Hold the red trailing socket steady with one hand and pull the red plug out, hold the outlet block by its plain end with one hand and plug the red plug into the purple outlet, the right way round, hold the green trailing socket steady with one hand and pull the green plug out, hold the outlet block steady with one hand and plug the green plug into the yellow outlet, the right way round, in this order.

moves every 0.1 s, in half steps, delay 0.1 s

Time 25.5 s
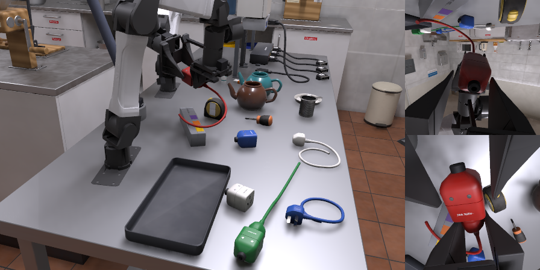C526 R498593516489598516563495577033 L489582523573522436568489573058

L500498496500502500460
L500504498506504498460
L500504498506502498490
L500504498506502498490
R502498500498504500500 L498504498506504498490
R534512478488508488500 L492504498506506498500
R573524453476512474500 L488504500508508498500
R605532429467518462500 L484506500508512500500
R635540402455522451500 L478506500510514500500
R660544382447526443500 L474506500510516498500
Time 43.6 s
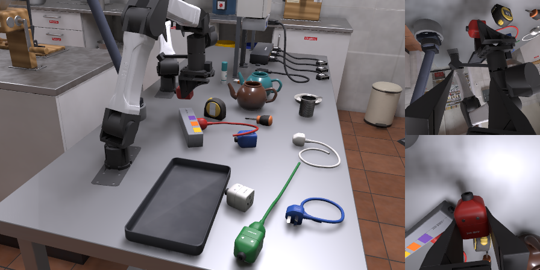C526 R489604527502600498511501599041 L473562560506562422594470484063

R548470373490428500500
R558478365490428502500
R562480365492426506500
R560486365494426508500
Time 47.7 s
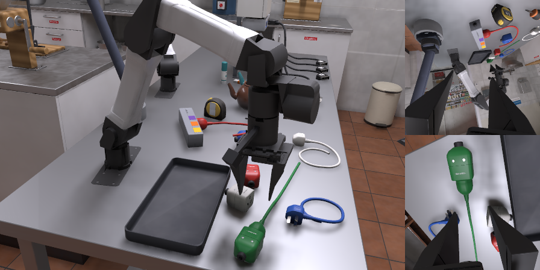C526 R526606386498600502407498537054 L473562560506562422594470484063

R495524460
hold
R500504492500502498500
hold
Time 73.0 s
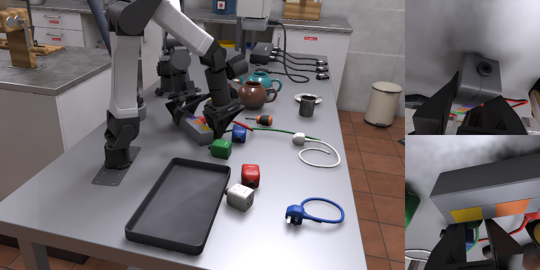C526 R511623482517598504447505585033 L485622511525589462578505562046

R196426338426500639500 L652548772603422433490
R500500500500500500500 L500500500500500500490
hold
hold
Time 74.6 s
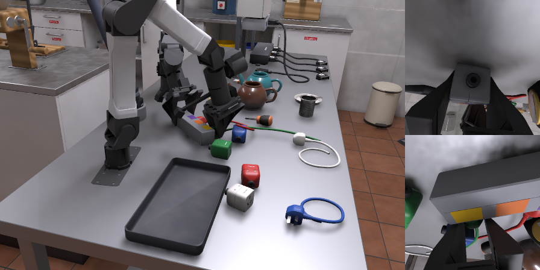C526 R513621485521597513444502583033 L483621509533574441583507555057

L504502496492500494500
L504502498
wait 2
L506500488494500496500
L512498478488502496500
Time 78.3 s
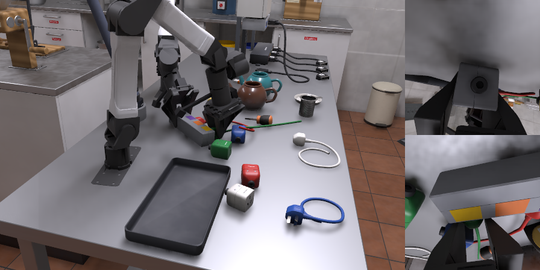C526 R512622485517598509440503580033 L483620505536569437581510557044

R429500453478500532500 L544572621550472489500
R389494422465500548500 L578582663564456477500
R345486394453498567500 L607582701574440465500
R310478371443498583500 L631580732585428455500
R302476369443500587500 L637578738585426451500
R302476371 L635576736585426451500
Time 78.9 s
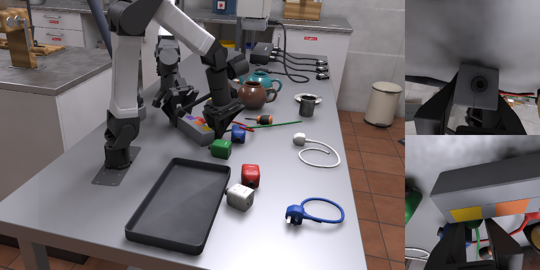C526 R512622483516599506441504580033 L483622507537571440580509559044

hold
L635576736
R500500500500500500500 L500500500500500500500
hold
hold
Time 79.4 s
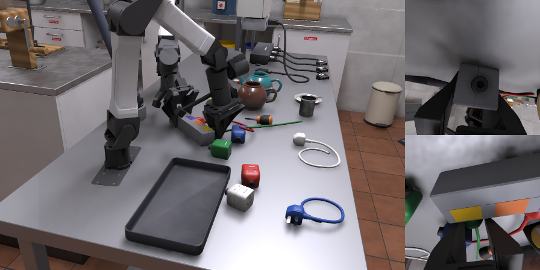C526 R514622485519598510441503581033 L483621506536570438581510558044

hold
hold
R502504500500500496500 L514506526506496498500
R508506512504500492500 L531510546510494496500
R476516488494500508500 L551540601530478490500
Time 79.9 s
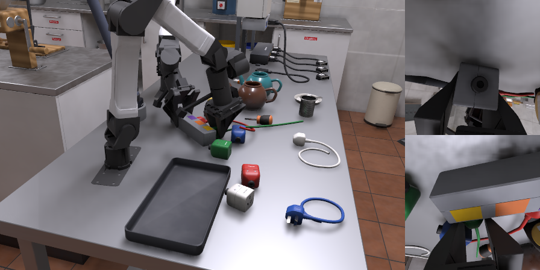C526 R514622487520597513441502581033 L485620507536569437582509557044

R421522445476500532500 L576570653552454483500
R337514390449500567500 L621570712571422463500
R256494347429500603500 L672556778585390437500
R183452300406502641500 L713524845597362407500
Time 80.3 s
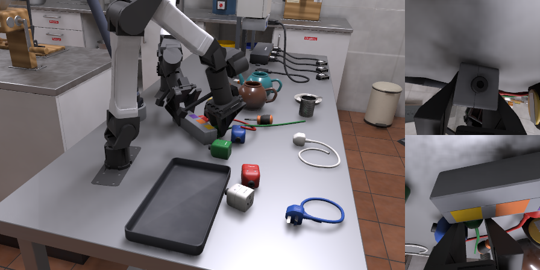C526 R514622486521597510442504581033 L486622510538571441580507560044

R123408269392502675500 L743492901610340379500
R107386269393498689500 L750472911616340370490
R099378273397496697500 L754460917622344364490
R103382277393498691500 L750458911622350364490
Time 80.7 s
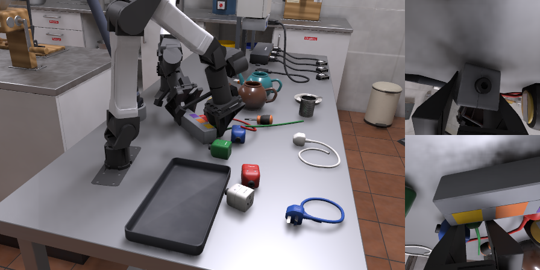C526 R512622483519598505445506583033 L488624514542573447573507568047

R500500500500500500500 L500500500500500500500
hold
hold
L518524508506486496490
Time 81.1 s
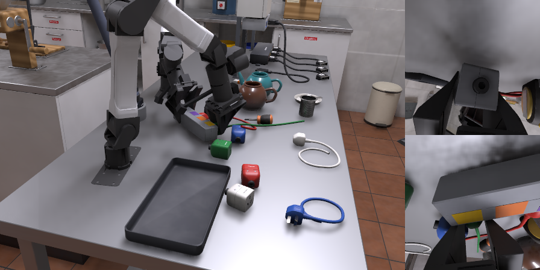C526 R515622486523597511445504583033 L485622512534573441579511560045

L522512518506476492490
L524516522508474496490
hold
hold
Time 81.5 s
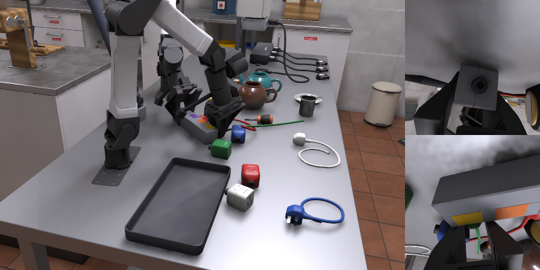C526 R514622487522597512444503583033 L485621509536570439579512560045

R528480500498502490500 L484522518510498506500
R566466529510502474500 L454522505506518514500
R566470527510502474500 L454520503506518514500
R554478517508504478500 L470518504506510512500
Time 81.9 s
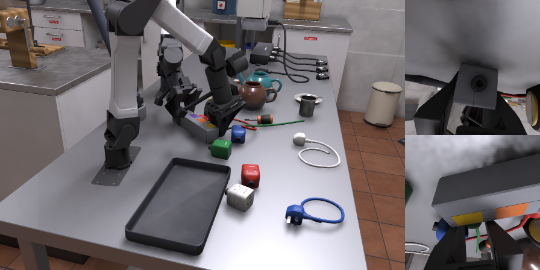C526 R515621488523596514442502582033 L484620508534569437581512558044

R526486498500506490500 L498514514506494506500
R500496482492506502500 L522512522508482498500
R494498480492506504500 L524512522506480498500
L520512520506482498500
R494498482
L520510520
R492498482492506504515 L520510520506482498516
hold
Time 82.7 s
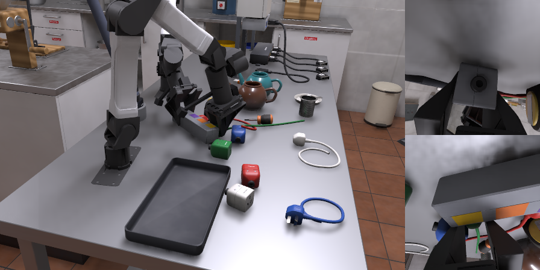C526 R515621487522597512443503582039 L485620509537570438579512560055

hold
hold
R500494490
R500486490 L508500518
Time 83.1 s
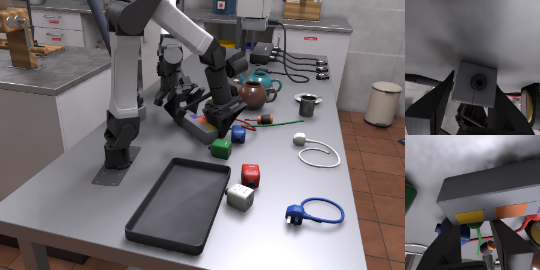C526 R514621486521597510443504582048 L486620510540570440577511563060

R500474492 L506486520
R500452494 L500462522
R504432494500504500500 L496438520
R508424486502516502500 L494420524496498494500
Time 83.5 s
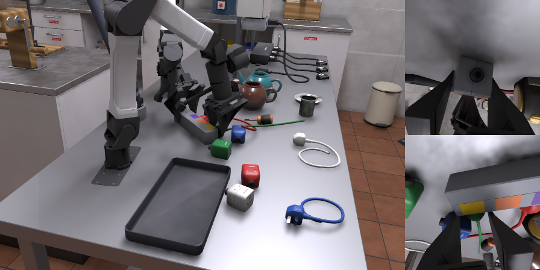C526 R514614485520598510444503583048 L486615513541572443575509565060

R508430476502530506500 L490416530492502492500
R503448460502542512500 L488426536490504492500
R497464448500550518500 L486442536490504494500
R495480440498558522500 L484458536490504496500
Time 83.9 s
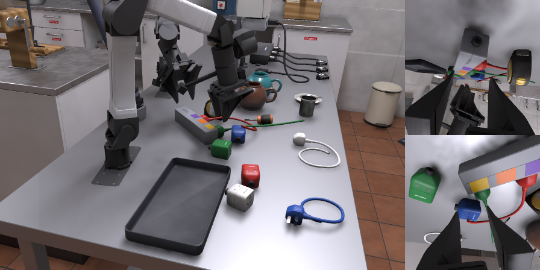C526 R515604479515599506465500594048 L483601519543566438577510563060

R495494436496562526500 L481474540490506496500
R493506436496560528500 L481484540492506498500
R491512438496556526500 L484492536494506500500
R491514446494550524500 L486496530494504500500
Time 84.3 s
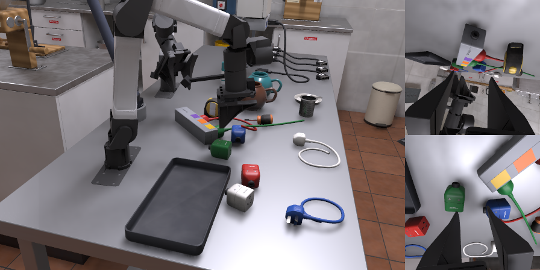C526 R513604467499600499504501600048 L480596526541561433579513560060

R493516456496540520500 L490502524
R496512474498526512500 L492504516498502500500
hold
hold
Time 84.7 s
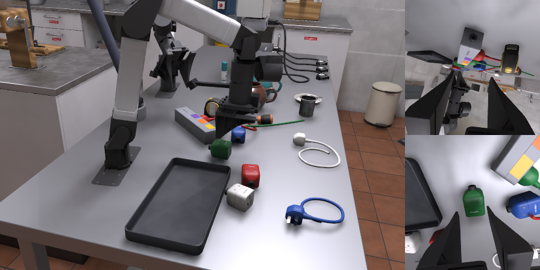C526 R512606461490599498523504597048 L479596528540560430580514558060

hold
R498522500502506504512
R498544500506510508500
R496562500506510510500
R498566502504508506500
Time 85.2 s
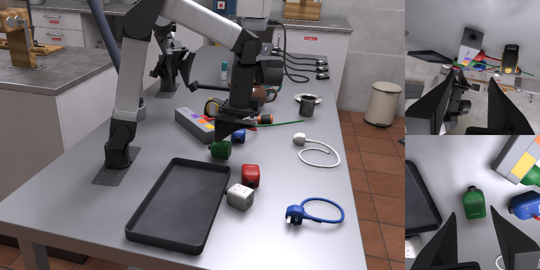C526 R512611461487599501526503596060 L479596528540560431580514558060

R498558502
R498546500
R498526498
hold
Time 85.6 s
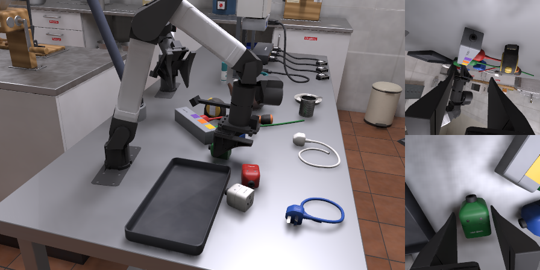C526 R512621461486599502528502596060 L479596528540560431580514558060

R500506500
hold
R498504500500502502460
R498502500500502502460 L500502500506502500500
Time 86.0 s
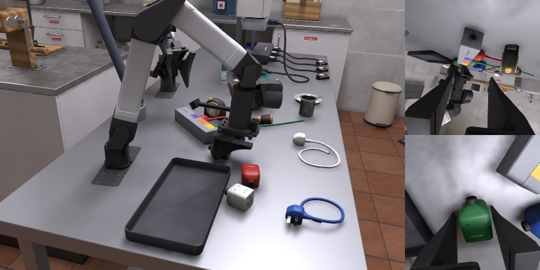C526 R512621461486599502528503596059 L479596528540560431580514558060

R500504498502502502460 L500502498510502500500
R500504498502502500490 L500502494516502502500
R500500500500500500490 L504500492520502504500
R498488500500500502490 L506500490524502504500
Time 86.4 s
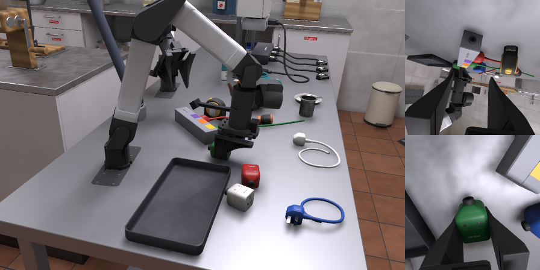C526 R512621461486599502529502596041 L479597528539565435581510558060

R500472496500500502500 L506502488526502504500
R506460480502492498500 L506504488528502506500
R513452458502482494500 L508506486530502506500
R515450432504472492500 L508506486532504508500
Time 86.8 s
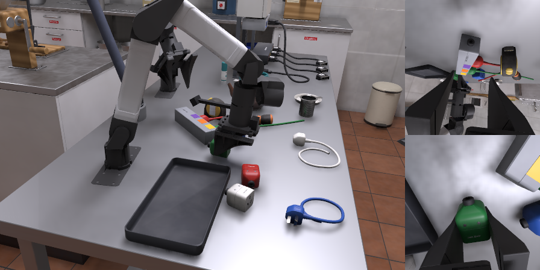C526 R512617459484599502526502597041 L480598526536576446581503558060

R515452414504464492500 L506506486532504510500
R515456398504456492500 L506506486532502512500
R516458384504450492500 L506506484532502512500
R516464374504446492500 L508508484530502514500
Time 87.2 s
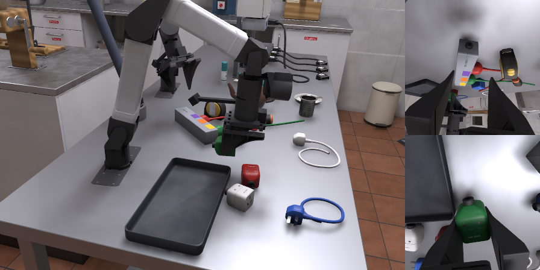C526 R515609442488599502502499600041 L481599523529588462582497556060

R516470368502442492500 L508508486530502514500
R516480362502438494500 L508508486530502516500
R516488362500438496500 L508508484528502518500
R514500362500438498500 L508510484526502518500
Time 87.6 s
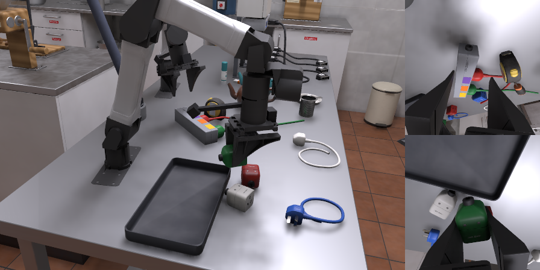C526 R518604418493600500464498593041 L482600520519596480584495554060

R512508366500438498500 L508512486526500518500
R510518372500438500500 L506512486524500518500
R512526378500440500500 L506512486524500518500
R514538388500444500500 L506512486522500518500
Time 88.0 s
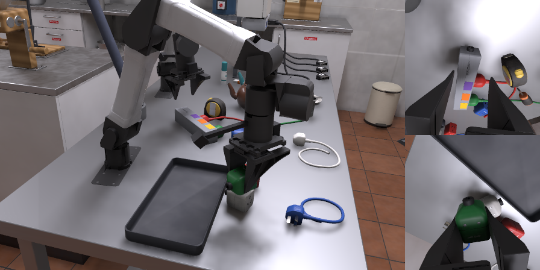C526 R520607394495600498430498571041 L484602517508600495585496553060

R511550398500450500500 L506514486518500518500
R507560416502458502500 L506516488516498518500
R503564434502468504500 L504520488514498516500
R501558458502480502500 L504522488514498516500
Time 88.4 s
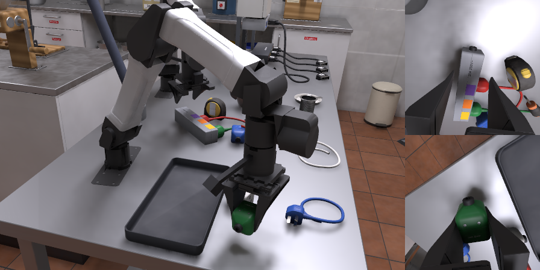C526 R522617377494600498411496546041 L485605515496600507585500553060

R500546480 L502522492510498514500
R500528492 L502516496
L500508500504500504500
hold
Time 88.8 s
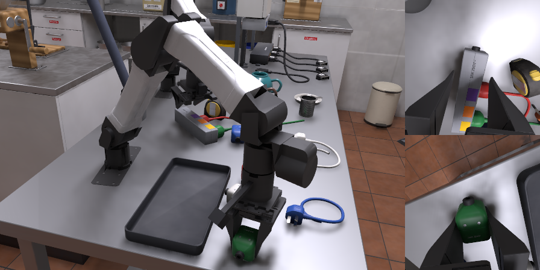C526 R522623373494600498409495541041 L485608513489599512584503554060

hold
R500512498500500500534 L500520504508500508500
L496542506516500512500
R498502496 L496562506518500512500
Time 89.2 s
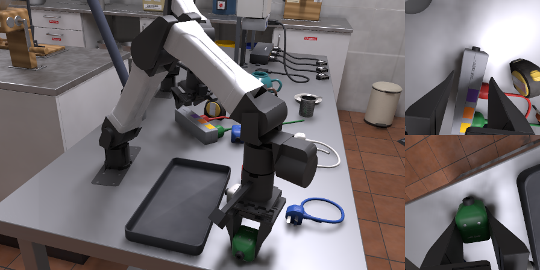C526 R522623373494600498409495541057 L485610513486598515584504554060

R500488496 L496566506514500510500
R502462496 L498554502
R504434494 L500540502
R506414494496500494500 L500534500
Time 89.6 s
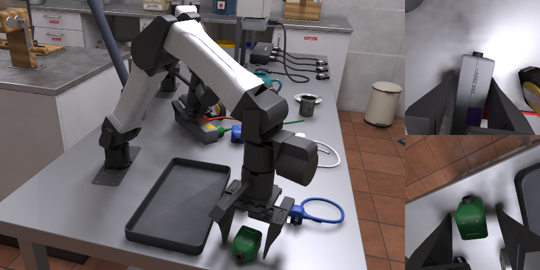C526 R522619373493600499409494541075 L484619514482596522584503554060

R506404494494500492500
R502410496492500492500
R500424496494500492500
R494442498
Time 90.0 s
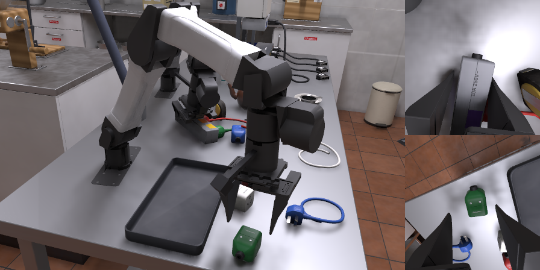C526 R523604372497600496409499541075 L484620515482596523584503554060

R496456500498500496500
R496472500498500498500
hold
hold
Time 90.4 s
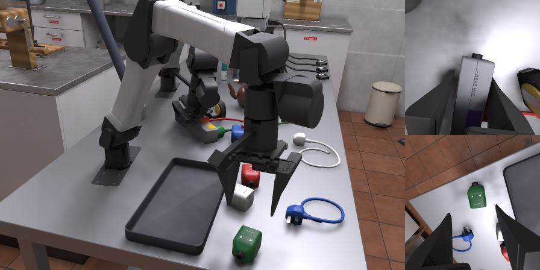C526 R522598373498600495409500541075 L484619515482596523584503554060

hold
R500492502 L498516500500500502460
R502492506498502498500 L498504504500500500460
R500494510500506500500 L500504502500500500460
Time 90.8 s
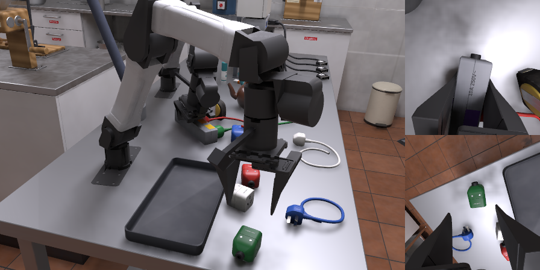C526 R522597373499600494409501541075 L484619515482596523584502554044

R502498516 L502506502500500500490
R506498520500506502500 L502506500500500500490
R506500524500506502500 L498504500500500500490
R506500528502508502500 L500496498498500500500
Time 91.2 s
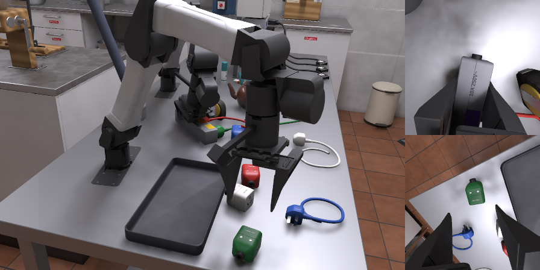C526 R523597376498600495411500545075 L484619515482596524584502554044

R502502528502508502500 L498486498498500500500
R502502530502510502500 L500474498
R502504532500510502500 L500458498496500496500
R504504532500508500500 L500428494484500476500
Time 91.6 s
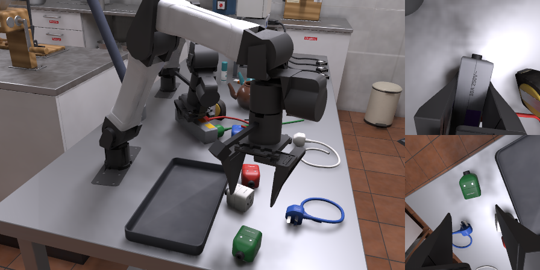C526 R524598381496600496413499550075 L484617515483596524584502554044

R504502534500508500500 L498400488473498456500
R504500532500510502500 L496376478461486441500
R506502532500510502500 L498372466455468439500
R506502534502510502500 L497386458453450447500
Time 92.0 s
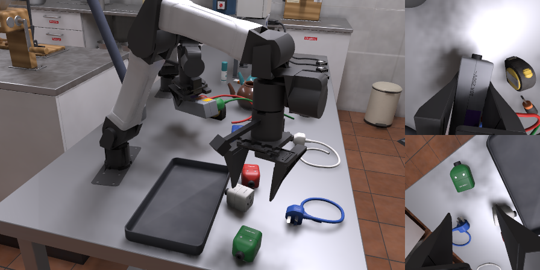C526 R525599387495600497417498555075 L483600511512599504578488562044

R504502536502510502500 L491400452453440459500
R504502536500510502500 L479414440452434471500
R504504536500510502500 L469422430448432483500
R506502536500510502500 L457434421448432499500
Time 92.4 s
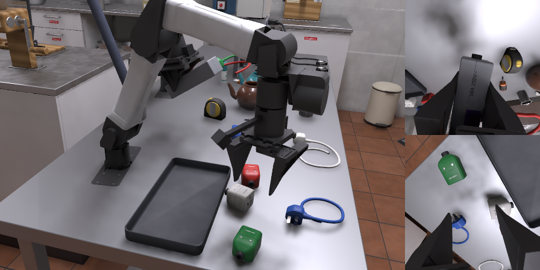C526 R526600394493600498420496560075 L478587501532594488544497590044

R506500536500510502500 L447448417452432515500
R506500536500508500500 L445466413458434529500
R504500534500508500500 L447486415463436538500
R504502534500508502500 L453506419473440546500
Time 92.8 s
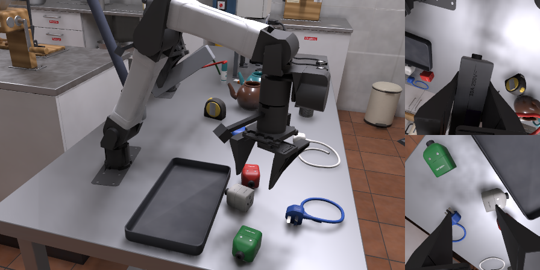C526 R527600400493600498424495565075 L467583486521595477498524597044

R504502534500510502500 L463518423479446554500
R504504534500510500500 L475536440489452560500
R502504532500508500500 L497550462497458564500
R502502532498508502500 L522570488505466558500
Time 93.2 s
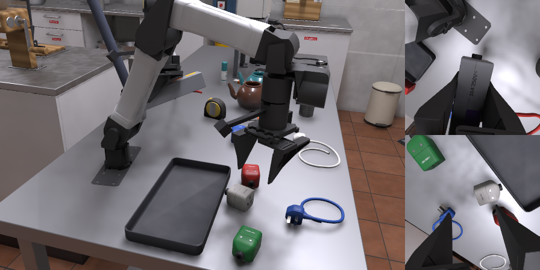C526 R528601406492600499428495569075 L460592476491596475458519589044

R504500530498508500500 L542582505507474546500
R504502528500508500500 L552584515506480526500
R502502526500506500500 L552578517504482510500
R500502524500506500500 L534556512502488500500
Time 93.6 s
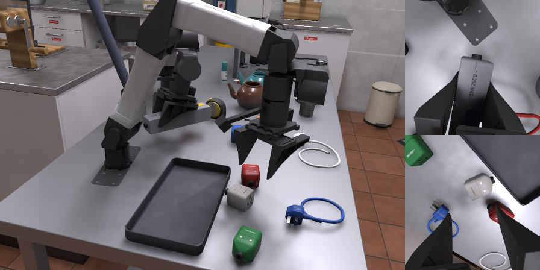C526 R529602411491600498431495573075 L469610478474594478443503582044

R500502524 L516536504
R500500518498504500500 L506524502500498500500
R502498514 L500520504502498502500
L500512504502498500500
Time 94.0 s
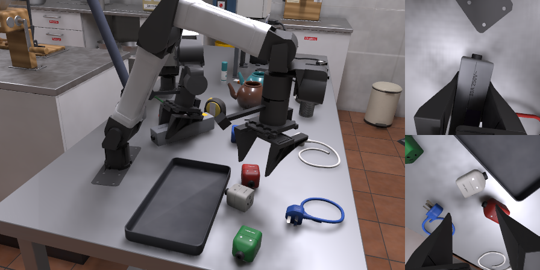C526 R529602414491600498433495574075 L471617479475594479441502580044

R500496504500502498500
R500496502
R502498504
R500498500500500498485 L504510504504500498518
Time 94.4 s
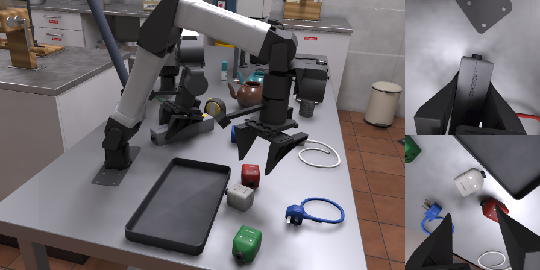C526 R529602415491600498434495575075 L470617479474594479441502581044

L504506504
L502500504
R502498502 L504488502
R502498506 L506476502
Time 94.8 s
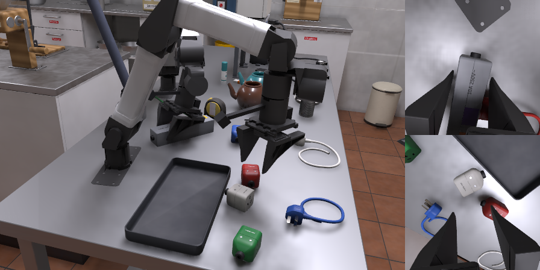C526 R529602415491600498434495575060 L470616480474595481441500581062

R502498526500492502500 L508454502
R501500550500484504500 L512434504
R501502578502476506500 L514426518496500498500
R501502596502470508500 L511430540496502502500
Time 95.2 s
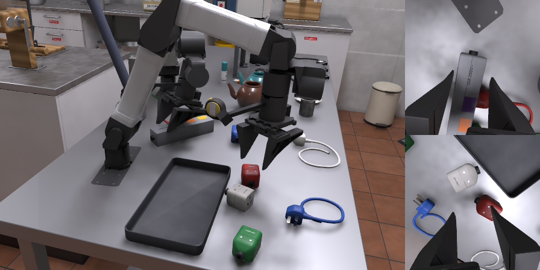C526 R529603423489599498427493568060 L471607482474595481441500581062

R500504612502466506500 L509440560496504506500
R498506626500462504500 L507452572496504508500
R494506634500458504500 L507464584496504510500
R492506640500456502500 L505470590496504510500
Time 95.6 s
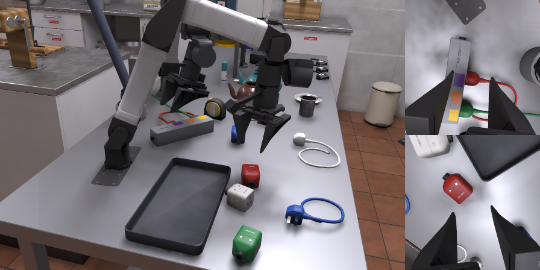C526 R530604445486599495413490548060 L473598494469593479443499582062

R492508636500456498500 L503474590492504510500
R490514630502458496500 L501476588490502510500
R490516620502462494500 L499480586488500508500
R493518610502466494500 L499484578488498506500
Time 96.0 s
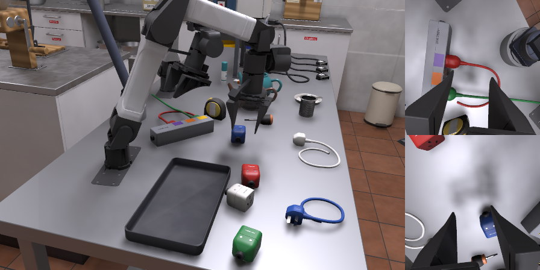C526 R529606469491599493402493521060 L474593511464590475444501583062

R493520592502472496500 L499490566488498504500
R493518576500478496500 L501494554490498504500
R495512548500486498500 L500496534
R500504522500494498500
